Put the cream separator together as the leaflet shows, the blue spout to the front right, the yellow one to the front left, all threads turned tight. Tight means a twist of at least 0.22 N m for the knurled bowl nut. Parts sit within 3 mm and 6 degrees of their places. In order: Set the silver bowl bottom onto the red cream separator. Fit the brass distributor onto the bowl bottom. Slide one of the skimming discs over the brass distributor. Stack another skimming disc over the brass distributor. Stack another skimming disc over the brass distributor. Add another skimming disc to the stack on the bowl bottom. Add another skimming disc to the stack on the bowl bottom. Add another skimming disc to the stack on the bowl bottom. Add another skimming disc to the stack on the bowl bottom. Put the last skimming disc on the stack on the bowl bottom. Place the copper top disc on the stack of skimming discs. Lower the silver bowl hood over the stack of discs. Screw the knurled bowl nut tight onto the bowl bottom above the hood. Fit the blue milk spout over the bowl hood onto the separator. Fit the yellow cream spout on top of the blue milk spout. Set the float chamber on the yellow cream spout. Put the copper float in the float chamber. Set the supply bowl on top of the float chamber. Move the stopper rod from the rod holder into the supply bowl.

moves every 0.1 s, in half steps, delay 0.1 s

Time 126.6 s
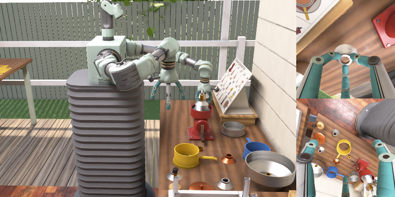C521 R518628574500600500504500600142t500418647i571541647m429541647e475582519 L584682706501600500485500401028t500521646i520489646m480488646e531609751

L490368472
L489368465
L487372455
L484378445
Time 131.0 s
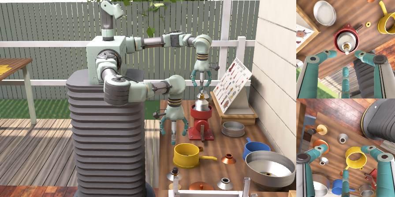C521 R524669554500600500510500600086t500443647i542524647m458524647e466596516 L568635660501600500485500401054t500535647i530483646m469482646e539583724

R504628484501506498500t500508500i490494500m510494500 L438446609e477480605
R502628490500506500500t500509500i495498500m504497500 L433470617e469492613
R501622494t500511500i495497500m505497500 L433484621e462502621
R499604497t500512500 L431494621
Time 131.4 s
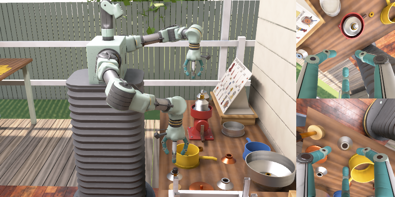C521 R525691552499600500513500599067t500454647i534520647m466519647e471603518 L558628678501600500485500401055t500536647i531483647m469482646e534580744

R498578499499502497500t500502500i495497499m505497499 L431496621
R497546501t500511497i483490494m517490494 L429498620
Rt500503499i497498499m503499499 L428498622
Rt500513497i489493496m511494496 L428498622
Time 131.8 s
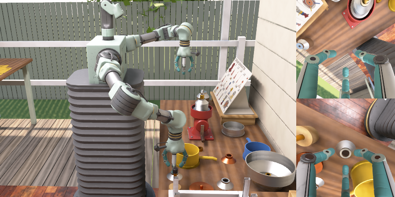C521 R525702551500600500514500599042t500465645i523513644m477513644e473607519 L546628699501600500485500401055t500536647i531483647m469482646e523582765

R499496502500500500500t500499502i509505503m492505503 L430498622
Rt500498501 L431498621
Rm491505503 L431498621
L432498619
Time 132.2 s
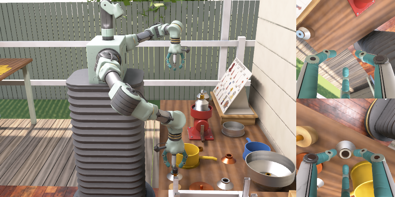C521 R525702552500600500514500599053t500464646i530517647m471517647e474607519 L535628719501600500485500401055t500536647i531483647m469482646e507582783

Ri501501500 L434498613
L444498596
L457498575
L474498545
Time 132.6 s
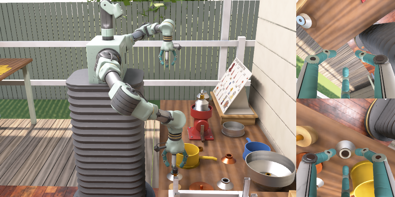C521 R525702552500600500514500599056t500464646i531518647m469518647e474607519 L525628737501600499485500401055t500536647i531483647m469482646e489584795

hold
L496498505
hold
hold
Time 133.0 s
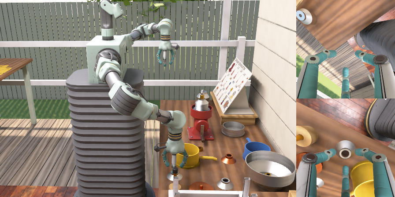C521 R525702552500600500514500599056t500464646i531518647m469518647e474607519 L524628739500600500485500401055t500536647i531483647m469482646e486585796

hold
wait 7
R500498500
hold
hold
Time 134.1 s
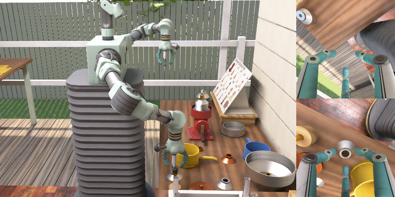C521 R525702552500600500514500599056t500464646i531518647m469518647e474607519 L524628739500600500485500401055t500536647i531483647m469482646e486584796

R498496499
hold
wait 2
R500512500t500504500i496498500m505497500
R500526500
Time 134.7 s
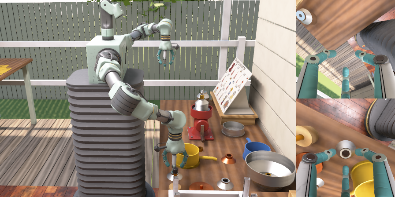C521 R525702551500600500514500599055t500464646i531518647m470517647e474607519 L524628739500600500485500401055t500536647i531483647m469482646e486584796

R499534502t500504500i496498500
R497532501t500504501i496497500m505497500
R497520501t500504500i496497500m505497500
Rt500504500i496497500m505497500
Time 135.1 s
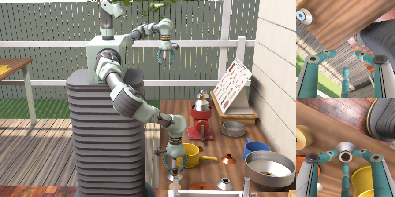C521 R525708551500600500514500599042t500470647i526514647m476514647e475610520 L524628739500600500485500401055t500536647i531483647m469482646e486584796

Rt500505500i496498500m505497500
R498498499t500505500i495498500m505497500
Rt500505500i496498500m505497500
Rt500502500i495498500m501500500
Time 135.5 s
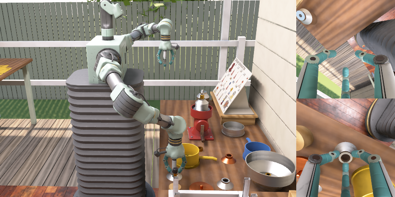C521 R525708551500600500514500599033t500475647i522512647m480511647e475610520 L524628739500600500485500401055t500536647i531483647m469482646e486584796

Rt500505498i493496497m508496496
Rt500511495i486492493m515491492
hold
Rt500511495i486493493m515491492
Rt500512495i484493492m517490491
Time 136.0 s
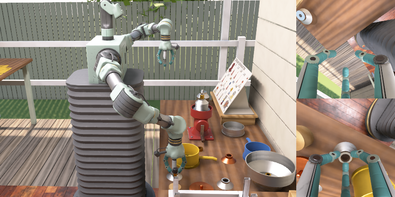C521 R525708551500600500514500599030t500476646i521511646m481511646e475610520 L524628739500600500485500401055t500536647i531483647m469482646e486584796

Rt500514494i482492491m519489490
R497490501i481491490m519489490
R497474501
R499444502
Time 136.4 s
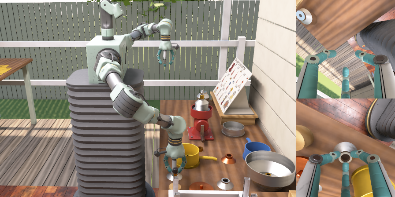C521 R525708551500600500514500599029t500477646i520511646m482511646e475609520 L524628739500600500485500401055t500536647i531483647m469482646e486584796

R500414504t500509497i487495494m513492494
R502388510500498500500
R504374517500496500500
R509368525500494500500
